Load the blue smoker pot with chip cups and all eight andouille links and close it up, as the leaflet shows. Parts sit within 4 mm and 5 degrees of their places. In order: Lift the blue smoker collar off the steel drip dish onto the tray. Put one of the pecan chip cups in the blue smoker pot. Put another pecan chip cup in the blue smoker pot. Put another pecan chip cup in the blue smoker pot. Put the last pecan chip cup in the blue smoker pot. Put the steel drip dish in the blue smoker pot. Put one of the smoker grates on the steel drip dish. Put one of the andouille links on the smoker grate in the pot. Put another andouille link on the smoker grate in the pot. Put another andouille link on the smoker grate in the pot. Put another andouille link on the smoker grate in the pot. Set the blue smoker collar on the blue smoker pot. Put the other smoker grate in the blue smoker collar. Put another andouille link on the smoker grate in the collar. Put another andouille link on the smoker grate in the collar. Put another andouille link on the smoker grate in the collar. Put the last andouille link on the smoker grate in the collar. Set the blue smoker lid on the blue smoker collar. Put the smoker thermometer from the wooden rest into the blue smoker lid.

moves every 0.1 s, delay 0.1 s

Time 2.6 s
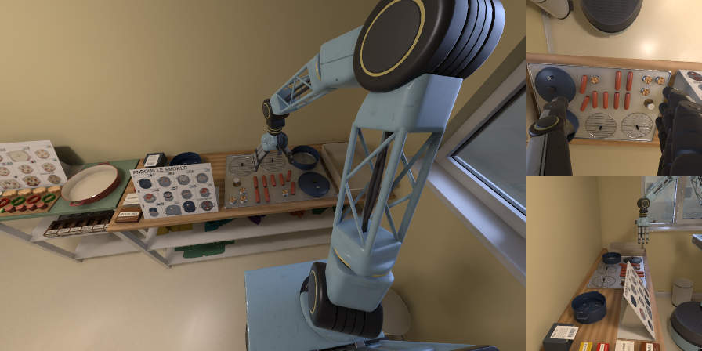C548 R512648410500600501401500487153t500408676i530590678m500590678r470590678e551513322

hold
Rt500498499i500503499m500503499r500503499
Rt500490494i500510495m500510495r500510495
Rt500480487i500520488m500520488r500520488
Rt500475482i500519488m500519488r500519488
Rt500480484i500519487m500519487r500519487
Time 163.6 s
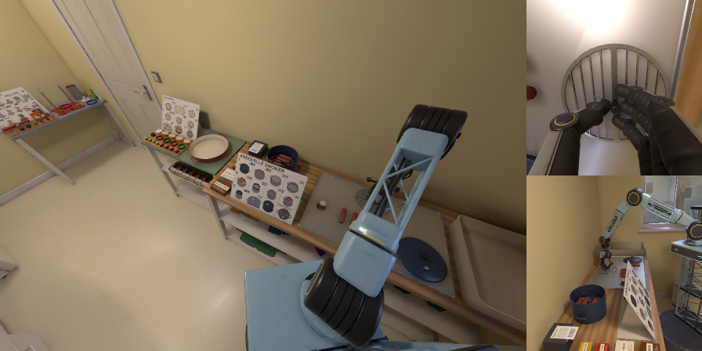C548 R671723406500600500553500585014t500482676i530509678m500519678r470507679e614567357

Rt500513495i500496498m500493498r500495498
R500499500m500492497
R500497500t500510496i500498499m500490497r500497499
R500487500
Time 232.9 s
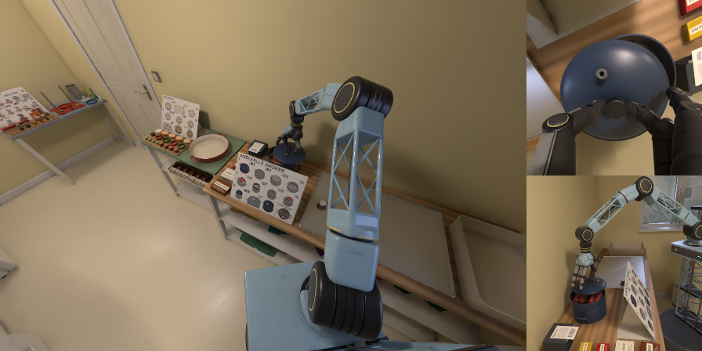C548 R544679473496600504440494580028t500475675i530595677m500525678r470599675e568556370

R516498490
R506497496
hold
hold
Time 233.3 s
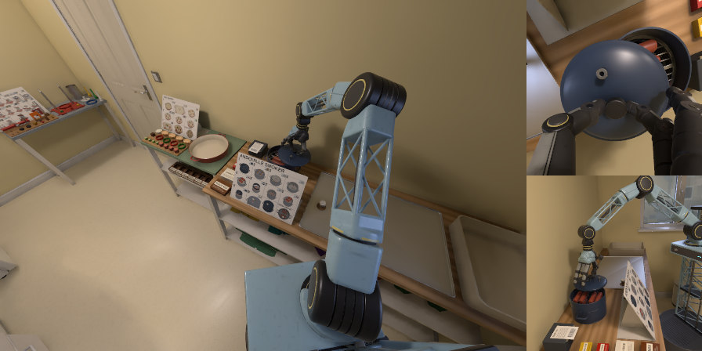C548 R552679469496600504440494580028t500475675i530595677m500525678r470599675e572553367

hold
R487497507499501500500
R473498515499501499500
R461501522498500499500
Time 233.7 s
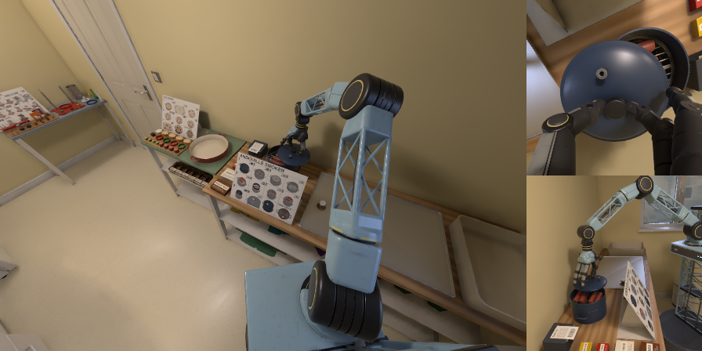C548 R549679471496600503440495580028t500475675i530595677m500525678r470599675e571554368

R461504522498500499500e477524521
R472508516e483522518
R483512509e490516513
R493512503e495510508
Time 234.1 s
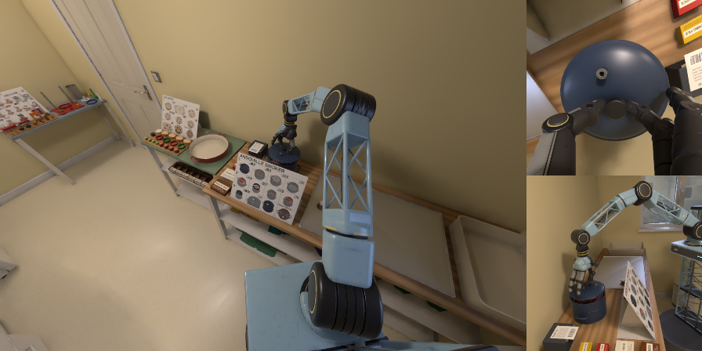C548 R536682478497600501441498580028t500475675i530595677m500525678r470599675e562563375

R498508501e499505504
R501506500500500500500e500504502
R501506499e501504502
hold
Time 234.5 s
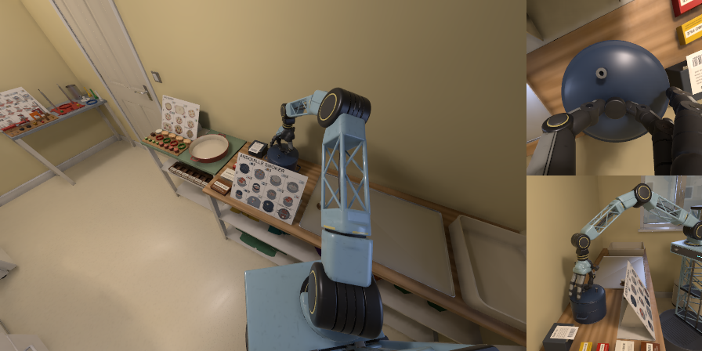C548 R534686479497600501441497580028t500474675i530595677m500525678r470599675e561566378

R501505499
hold
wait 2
R501493499
R502483499
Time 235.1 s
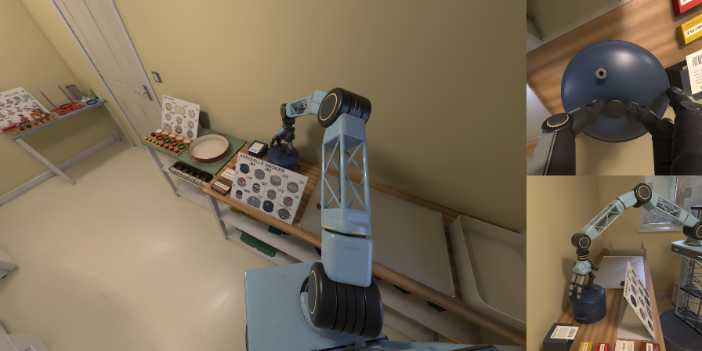C548 R534686479497600502441497580027t500474675i530595677m500525677r470599675e561566378

R508477496
R515479491
R526487484
R534494480500500500500
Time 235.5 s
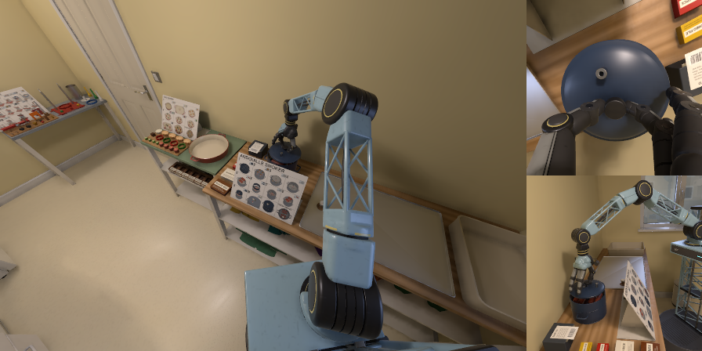C548 R537680477497600501441498580028t500474675i530595677m500525678r470599675e563562375

R535496479
R529496482
R516497490
hold
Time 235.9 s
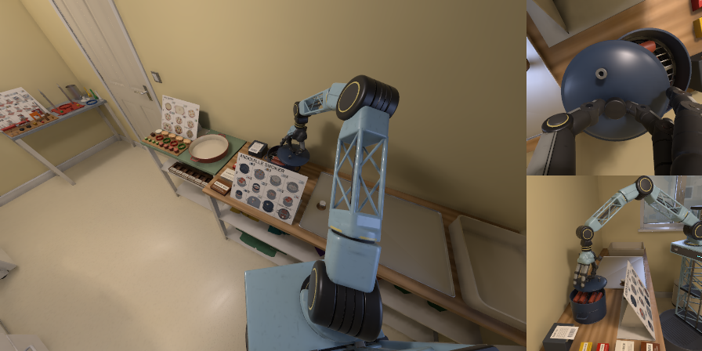C548 R551679469497600501440497580028t500474675i530595677m500525678r470599675e570555369

hold
hold
hold
R490498505500500499500
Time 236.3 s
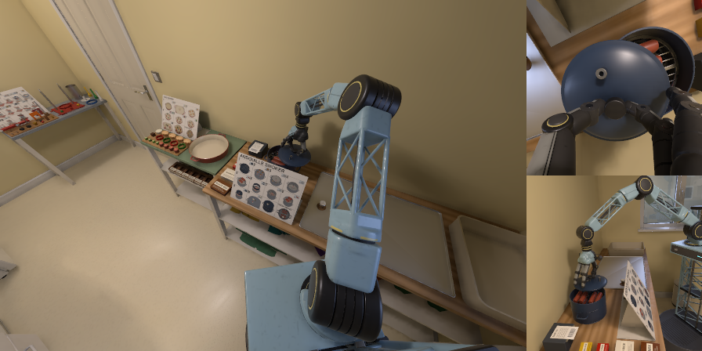C548 R552680469497600501440498580028t500474675i530595677m500525678r470599675e571555368

R478499512
R467501517501499498500
R466502519
R471501516501500498500
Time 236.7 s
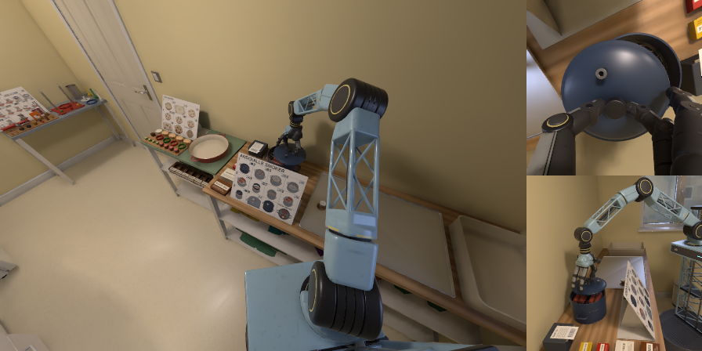C548 R543681474499600501440499580028t500474675i530595677m500525678r470599675e566558371

R478502512501500499500
R486503507
R494503503
R498504500
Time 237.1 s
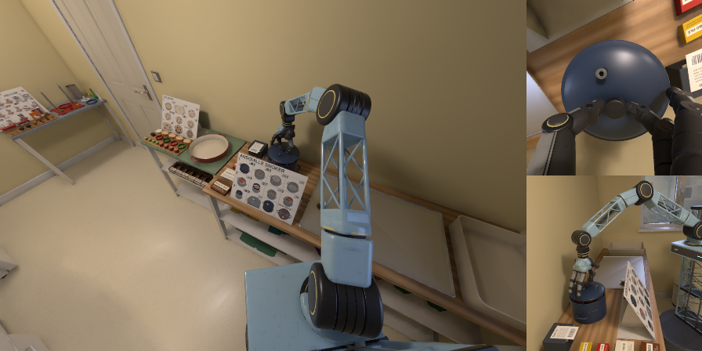C548 R534683478501600502440499580028t500474675i530595677m500525678r470599675e559563376

R500504499
R500503499
R500501499m500469487
R499500498
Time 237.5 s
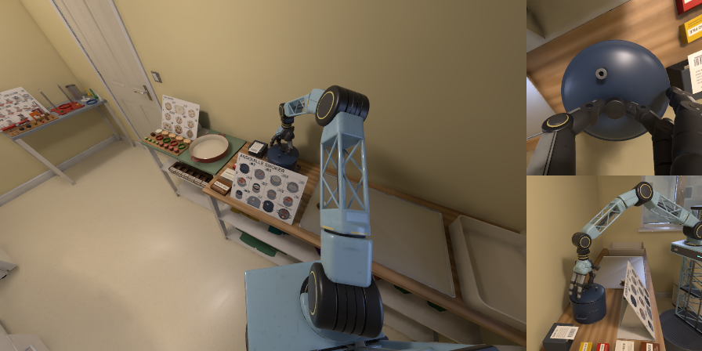C548 R534685478500600502440499580028t500474675i530595677m500525678r470599675e558564376

R499499497
R499499497
R500499499499500501500
R501500500497500501500
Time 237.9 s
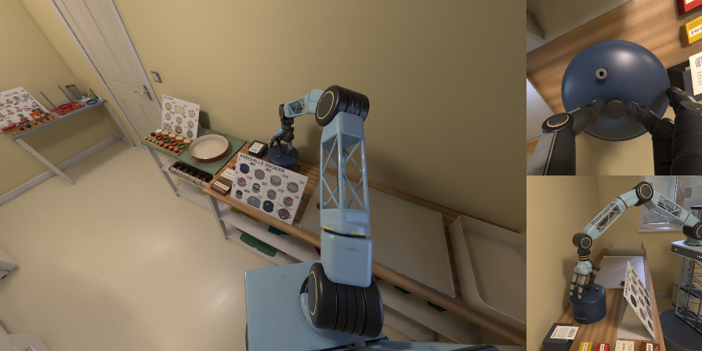C548 R534686478500600502440498580028t500474675i530595677m500525678r470599675e558564376

R501501501497500501500
R501501501497500501500
R501500501498500501500
R501499501499500501500
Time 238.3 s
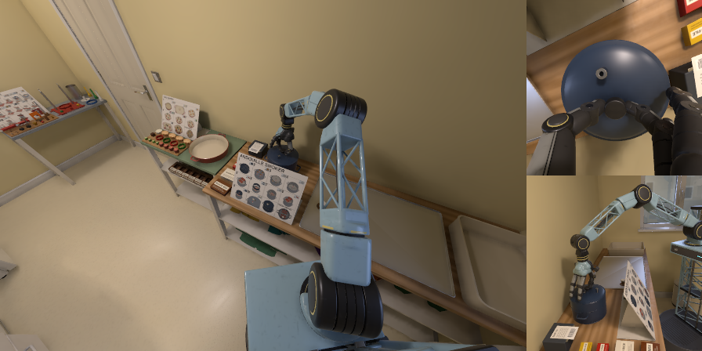C548 R534687478499600498440501580028t500474675i530595677m500525678r470599675e559567378

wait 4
R500501500t500511497m500484495
Rt500499500m500499500
Rm500501500
R500501499
Rt500500499m500501500
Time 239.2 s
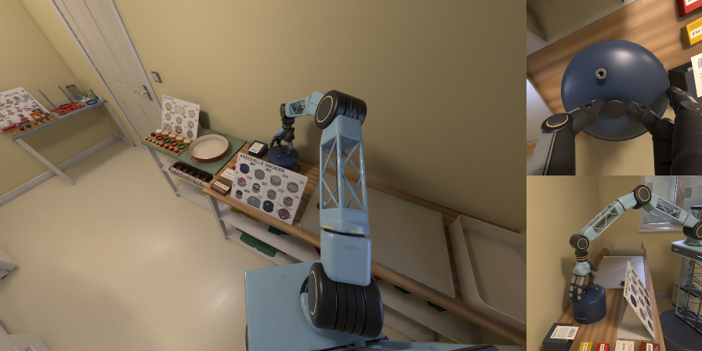C548 R534687479498600498440501580030t500473676i530595677m500526678r470599675e559568379

Rt500499500m500501500
Rt500495500i500502499m500505500r500502499
Rt500491500i500516491m500508500r500514492
Rt500493500i500519489m500509501r500515491
Ri500519488m500508501r500513492
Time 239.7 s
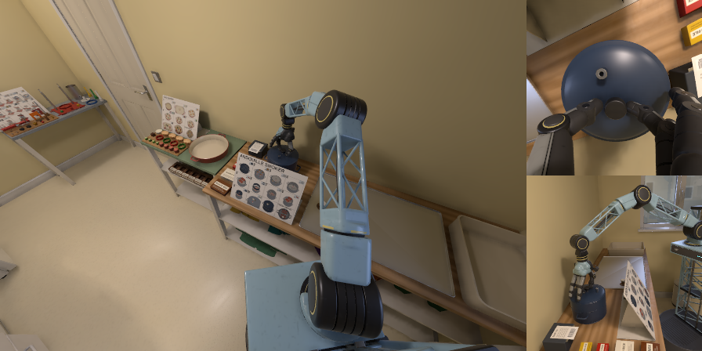C548 R534688479498600498440501580041t500467676i530603672m500530677r470607671e559568379

Ri500515489m500507501r500507495
Ri500511491r500505496
R500494500i500507494m500505501r500507494e503499499
R500482501i500504497r500507494
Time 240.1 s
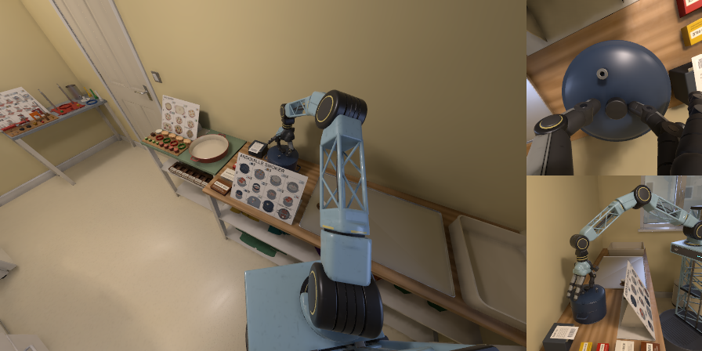C548 R534687478498600498440501580048t500464676i530621659m500535677r470616664e560568379

R502473498500502500500i500502498m500499501r500507494
R504471494500507499500m500496500r500505496
R508477488500512499500
R510483485501516499500
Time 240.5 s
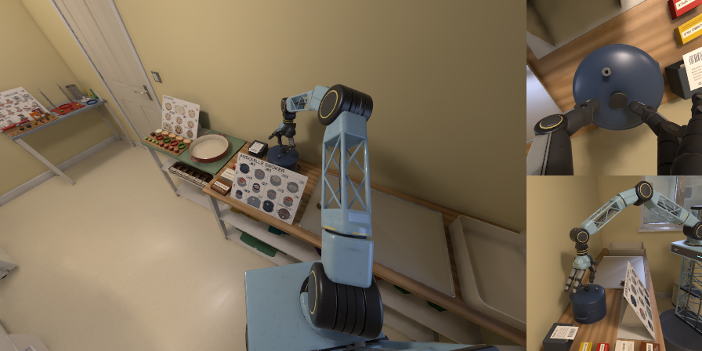C548 R535677477499600498445501584049t500464676i530624657m500536678r470625657e560563376

R512489482501519498500i500501500
R513492481500520498500m500499500
R513495481500520498500
R513497481500520498500
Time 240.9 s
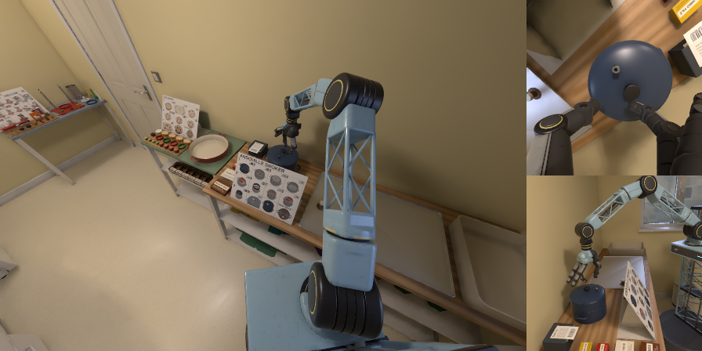C548 R540673470500600499469501595047t500464676i530626656m500534678r470624658e560553370

R512498480500520498500
R512499481500520498500
R513500481500520498500
R513501481500520498500
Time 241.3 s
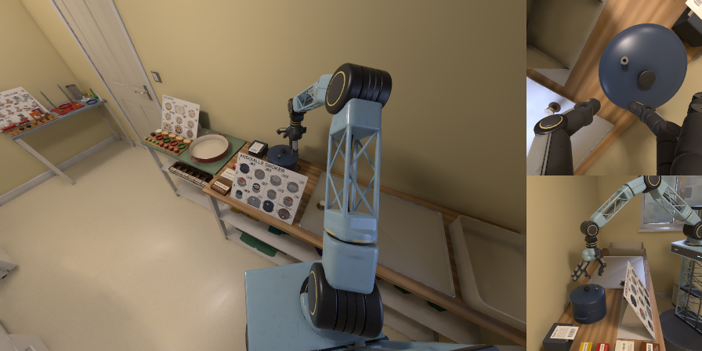C548 R546673462503600500497500600047t500464676i530625657m500534678r470624658e558546364

R513501481499520498500
R512501481499520498500
R513501481499520498500e497490492
R513501481499520497500e497491492
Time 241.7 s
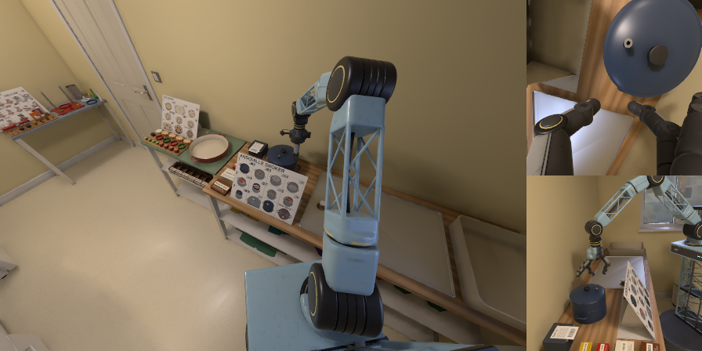C548 R551673454505600498526501597047t500464676i530625657m500534678r470624658e556541360

R513501482499520497500
R512501482499520498500
R512501481499520498500
R514501481499520498500
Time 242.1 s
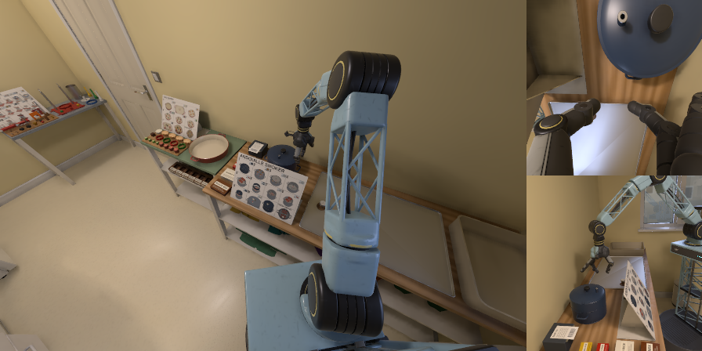C548 R556674447507600496552500585047t500464676i530625657m500534678r470624658e555538357

R513502481498520498500
R512502482498520499500
R513503481498520499500
R513503481498520499500
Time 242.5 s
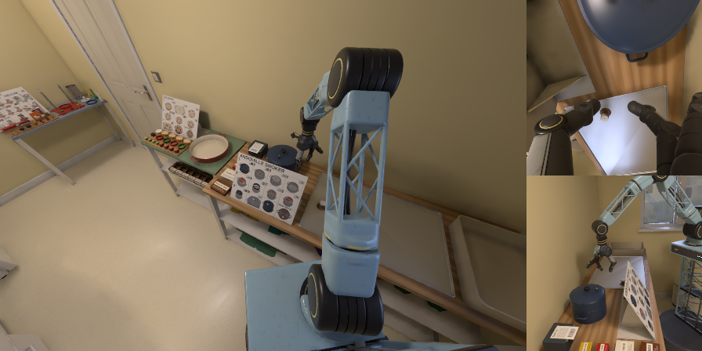C548 R561675439507599492574501567047t500464676i530625657m500534678r470624658e553535354

R514504481498520498500
R513505482498520498500
R513507482498520499500
R513508481498521499500
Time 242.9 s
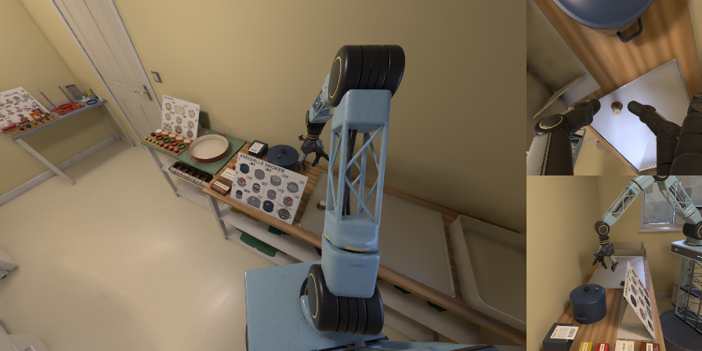C548 R566676432506599488589500546047t500464676i530625657m500534678r470624658e552534353

R513509481498520499500
R513511481498520499500
R513512482498520500500
R514514481498520500500
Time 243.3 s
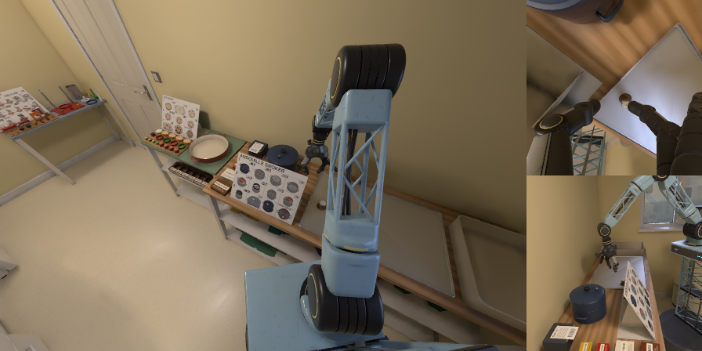C548 R572681424502599484599500515047t500464676i530625657m500534678r470624658e553533352

R513515482498520500500
R513517481498520500500
R513518481498520500500e510505505
R514518481498520500500e511506505
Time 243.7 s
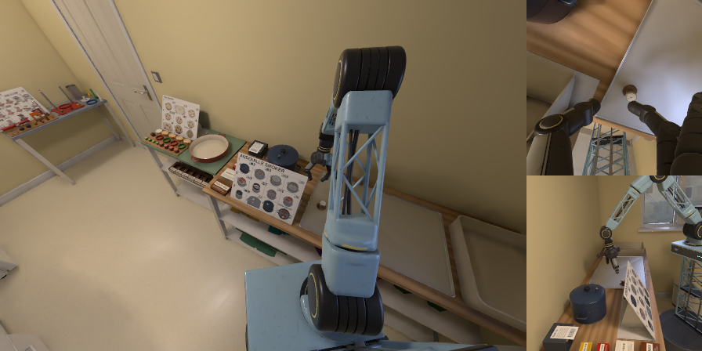C548 R577687416497598481599501486047t500464676i530625657m500534678r470624658e555535354

R514519481498520500500e511506505
R514519481498520500500
R513519481498520501500
R513518481498520501500
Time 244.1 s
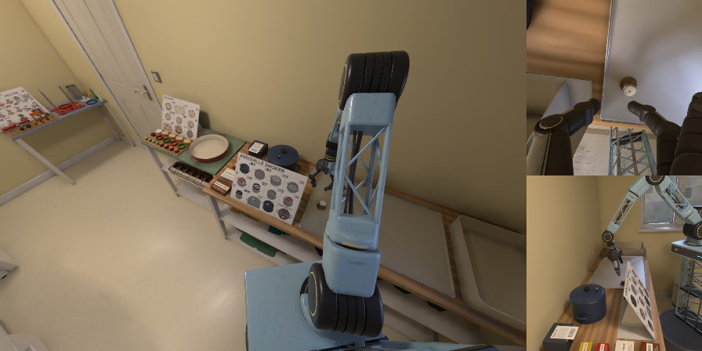C548 R583695408491598480591500458047t500464676i530625657m500534678r470624658e559537356

R513519481498520501500
R514519481498520501500
R512517483499518501500
R510513485499515501500
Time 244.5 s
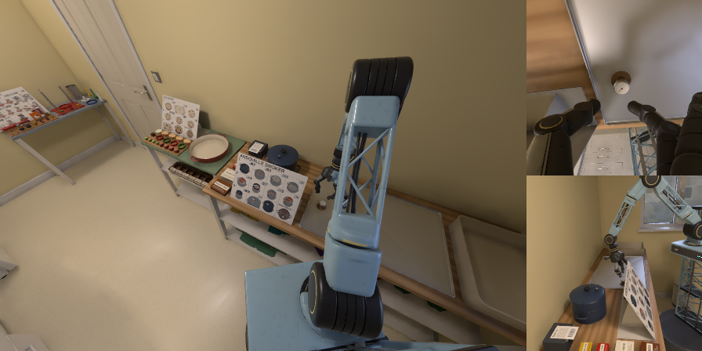C548 R588703401484597481576500435047t500464676i530625657m500534678r470624658e565540358

R506509491499510500500
R503504496
R501501499500501500500
hold
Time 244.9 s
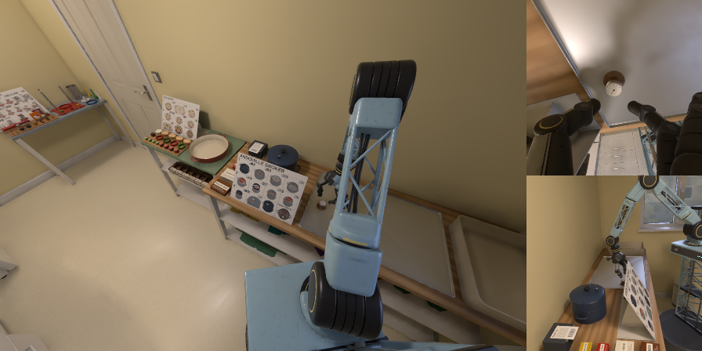C548 R590706398481597482567500426047t500464676i530625657m500534678r470624658e568542359

hold
R499511500t500498500m500502500
R498522501
R499528501
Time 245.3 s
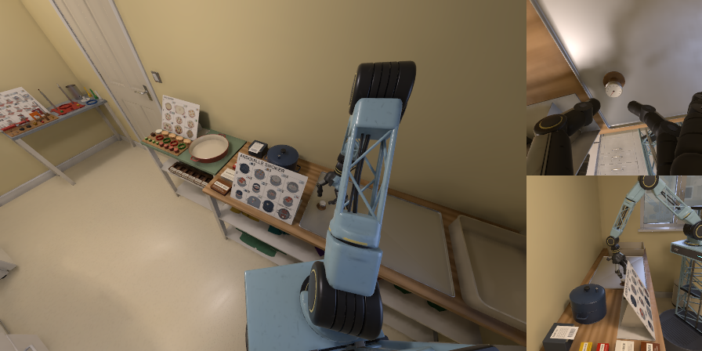C548 R590709398481597482567500426048t500463676i530625657m500534678r470624658e569543360

R500525501
R500519500
R500514500
R500507500
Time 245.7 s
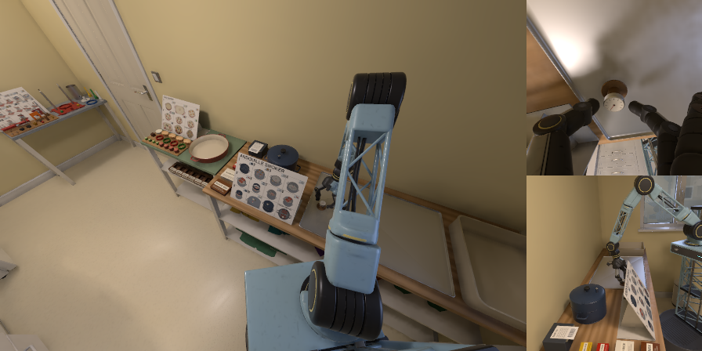C548 R590718398481596482567500426050t500462676i530625657m500535678r470624658e571550365

hold
hold
R500500500t500501500m500498500
R500501500t500505500m500494500
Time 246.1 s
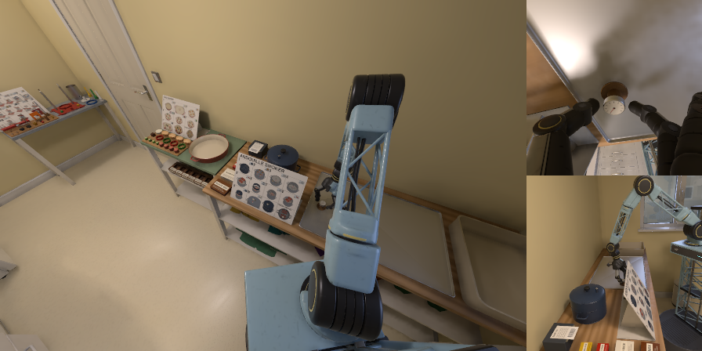C548 R590719398481597482567500426050t500462676i530625657m500535678r470624658e571551366

Rt500508500m500491500
Rt500511500m500489500
Rt500511500m500495500
Rt500499500m500499499
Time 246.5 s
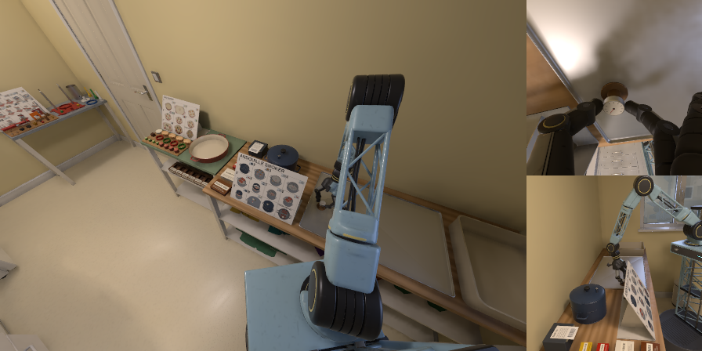C548 R590719398481597482567500426035t500470676i530625657m500528679r470624658e571551366

Rt500501499i500499501m500492497r500499500
R500498500t500504498i500495504m500485495r500496503
R500488500t500509497i500491508m500484495r500492506
R500476500m500486496r500493505
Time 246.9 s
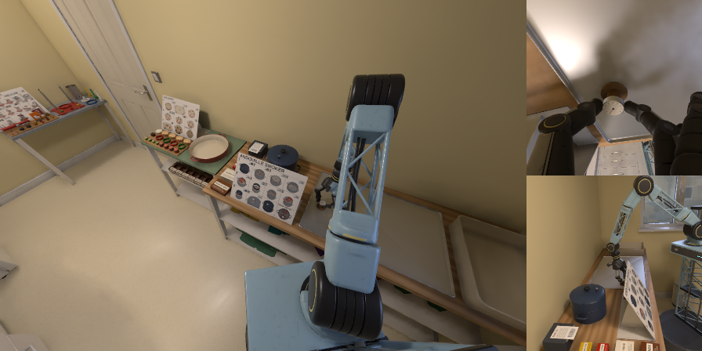C548 R590719398481597482567500426034t500469676i530621660m500526677r470617663e571551365

R500465500t500510497i500492506r500495503
R498461502i500492506m500486496r500498501
R491464509i500492506r500501499e488479483
R483470518i500492505r500503498
